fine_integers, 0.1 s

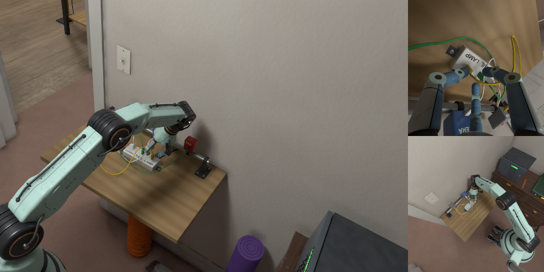R 578 -38 86, -17 37 -91, -16 90 40, 29, tips 0 -23 147, 20 11 147, -20 11 147. Base. Camera -295 -591 1150, 69 27 -67, 49 -85 16
57834,-3816,8646,2922,-29359,-5942,2928,0,-2259,14682,1968,1077,14687,-1990,1132,14679,0,0,0

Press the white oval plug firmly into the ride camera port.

56650,-5100,10847,2918,-29351,-5947,2774,0,-2158,14682,1868,1077,14687,-1960,1102,14665,-1,0,0
